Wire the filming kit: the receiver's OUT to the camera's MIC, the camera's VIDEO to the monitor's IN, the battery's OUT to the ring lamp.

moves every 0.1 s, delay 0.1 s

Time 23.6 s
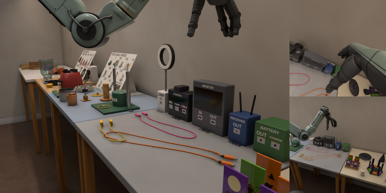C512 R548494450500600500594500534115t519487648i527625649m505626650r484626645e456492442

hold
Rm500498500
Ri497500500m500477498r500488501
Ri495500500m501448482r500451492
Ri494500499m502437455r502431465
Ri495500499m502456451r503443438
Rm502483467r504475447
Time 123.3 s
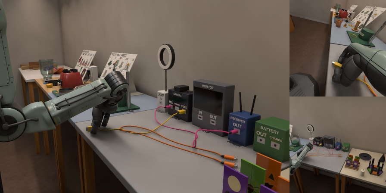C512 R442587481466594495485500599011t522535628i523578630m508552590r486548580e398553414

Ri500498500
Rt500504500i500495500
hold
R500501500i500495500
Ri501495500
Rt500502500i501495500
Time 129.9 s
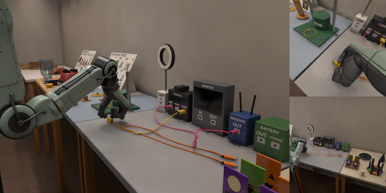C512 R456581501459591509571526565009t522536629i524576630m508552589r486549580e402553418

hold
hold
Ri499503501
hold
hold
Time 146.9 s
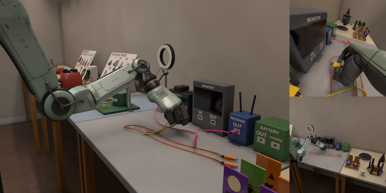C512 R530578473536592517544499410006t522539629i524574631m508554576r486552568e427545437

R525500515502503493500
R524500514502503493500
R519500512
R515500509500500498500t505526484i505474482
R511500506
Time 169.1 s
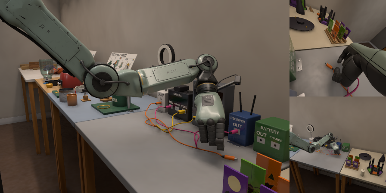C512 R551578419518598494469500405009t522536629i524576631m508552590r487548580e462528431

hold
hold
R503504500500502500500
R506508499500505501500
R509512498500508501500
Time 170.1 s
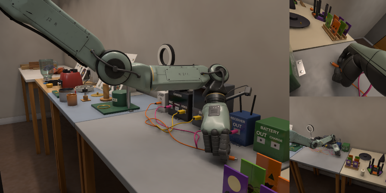C512 R555587418517598492458499409009t522536629i524576631m508552590r487548580e472518432

R500503500
hold
Rt500501500i500498499
Rt500505500i500495500
hold
Rt500503500i500496500
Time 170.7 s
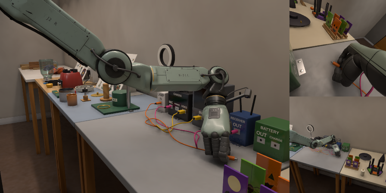C512 R555588418517598492458500409004t522539628i524573631m508552590r487548580e472518432

hold
Rt500498500
Rt501500499i501497499m500500498r500500498
Rm500499496r500500496
Rt500501500
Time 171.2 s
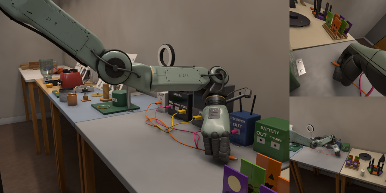C512 R555588417517598492458500409001t523541628i525569630m508552588r487548577e472518432

Rt500502500i500498500m500500496r500500497
Rr500501497
Ri500498499m500501497
Rt500503499i500497499m500501497r500501498
hold
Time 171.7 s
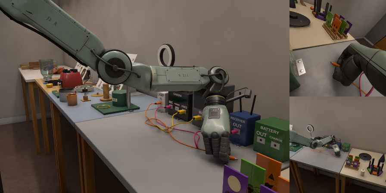C512 R555588417517598492458500409000t523541628i525568630m508552583r487549573e472518432

Rr500501499
Rt501504498i501496498
R500499500t501510496i502491495
R500498500t502515493i503486492m500500498r500500499
R500495500t502517491i503484490m500501497r500501497
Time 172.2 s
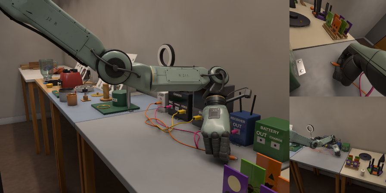C512 R555587418517598492458500409000t522543628i525567630m508553581r486550572e472518432

R500492500t502518491i503483490m500500497
R500488500m500501497r500501497
R500486499t503519490i503482489
R501487498502496499500
R502489497505490499500m500500499
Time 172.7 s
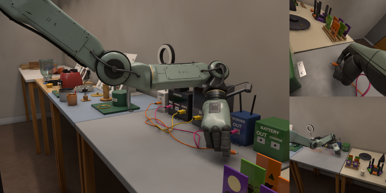C512 R555582417517598492459500409000t522544628i525567630m508554577r486552568e470520431

R502492495508483499500t503520488i504481487
R503494495510479499500i504480487
R503496495511477499500t504523486i505478485
R504498493512476499500
R504499492513475501500t504524485i505477484
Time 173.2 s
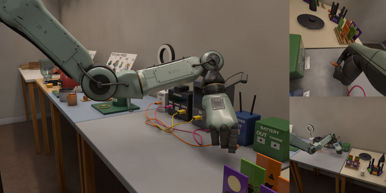C512 R557578416516597519498520402000t522544628i525566630m508554576r486552568e460531423

R505499492512475502500t505525484i506476483
R506500493511477502500
R505499494510479503500t504525484
R504498495508483503500
R503499496505488502500
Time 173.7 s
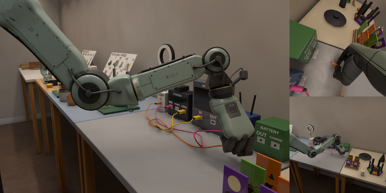C512 R559577413500591540533538414000t523544628i525566630m508554576r486552568e460531414

R501499497503493501500
R500499499
hold
R500500500500500500500
hold
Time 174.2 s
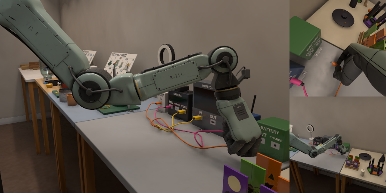C512 R559577412495590544540542419000t523544628i525566630m508554576r486552568e461531412

hold
hold
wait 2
R505500503
R510500506
R517500510500500501500
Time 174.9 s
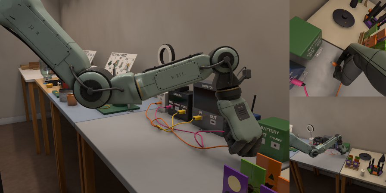C512 R561577414495590544540542419000t523544628i525566630m508554576r486552568e463529413

R523501513
R526501515500499500500
R524501514
R519500511499500500500
R514499508
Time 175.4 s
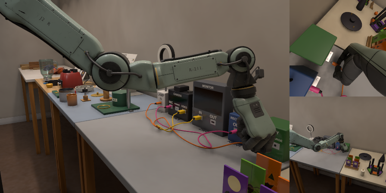C512 R573578421493590544540543419000t523544628i525566630m508554576r486552568e475517416

R510499507
R508500505
R506499503
R503500502
R503500502
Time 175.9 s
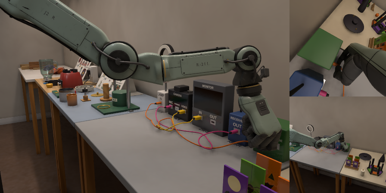C512 R577578422493590543540542419000t522544628i525567631m508554576r486552568e479512417

hold
hold
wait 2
R504500504
R507499505
R508498506
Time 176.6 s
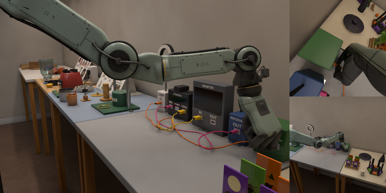C512 R577578423493590543540542419000t521544628i525567631m508554576r486552568e479511417

R509498508
R508499508
R509498508
R509498508
hold
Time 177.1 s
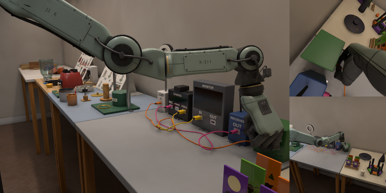C512 R579578424493590543539542418000t519545627i525567631m508554576r486552568e482508418

R508498508
hold
hold
R505498506
R503499504
R501499502
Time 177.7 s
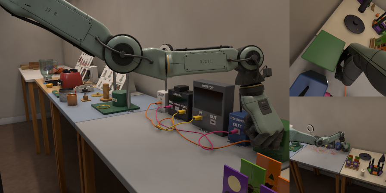C512 R579578424494590543539542418000t518545627i525567631m508554576r486552568e481509418

R500499502t506519489i504481487
R500499502t501507497i501493497
Rt499500500i500499500
Rt500499500i499500500
Ri500500499
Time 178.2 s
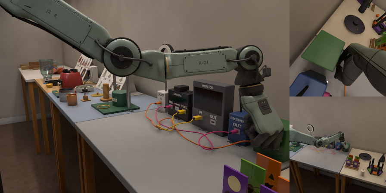C512 R579577424494590543540542419000t518544628i524569632m508554576r486552568e480510418

Rt500499499i500500499
Rt500497499i500502499
Rt501494500i499504499m500499504r500499503
Rt503496501i500504499m500499507r500498507
Rt503499502m500500507r500497508
Ri500501500m500500507r500499506
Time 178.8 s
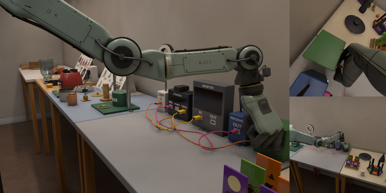C512 R579577424493590543540542419006t520539628i524574630m508553582r487549574e480510418

Rt502501500i500499500m500500506r500499505
Rm500499505r500500503
Rt501500500r500500502
hold
Rt500497500i499503500
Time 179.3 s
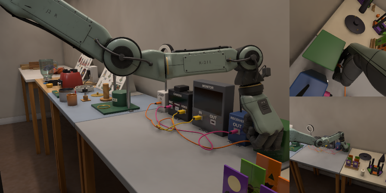C512 R579577424493590543540542419004t522539629i524573630m508552589r487549579e480510418

R498498498
R496494495t500498500
R490489490501500500500t500496500i499504500
R484486487t500493501i499507500
R478483487t500490501i499509500
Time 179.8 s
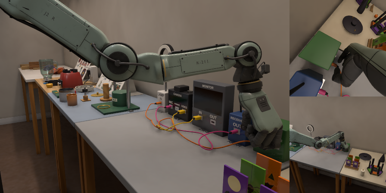C512 R573572419494590544540543419016t522532629i523581630m508552589r487549579e476516416

R474480488500500500500t500489501i499510500
R472479491498495499500t500492501i499508502
R472480494496486497500t499495501
R472480496494480496500
R471479497493478495500
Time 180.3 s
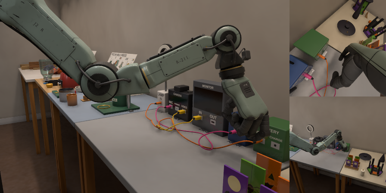C512 R558561415491593536559534427031t521521630i522591632m508552589r487549579e463529414

R468476498494478495500
R465474498495479495500
R466474498496481494500
R468476499497482494500
R475482499498486496500
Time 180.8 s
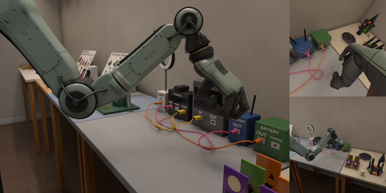C512 R542548414492597525583520448031t521521630i522591632m508552589r487549579e449539413

R484488499499491498500
R493494500500495500500
hold
hold
hold
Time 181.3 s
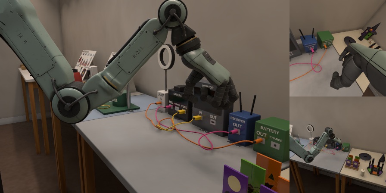C512 R537545414492597523588518456031t521521630i522591632m508552589r487549579e447540412

hold
hold
hold
hold
hold
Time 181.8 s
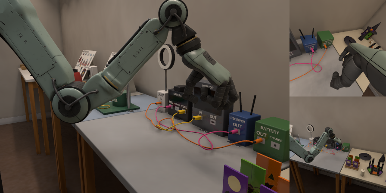C512 R537545414491597523588518456031t521521630i522591632m508552589r487549579e448540412

hold
hold
hold
hold
hold
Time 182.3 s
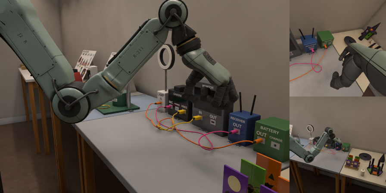C512 R537545414491597523588518456031t521521630i522591632m508552589r487549579e448540412

done
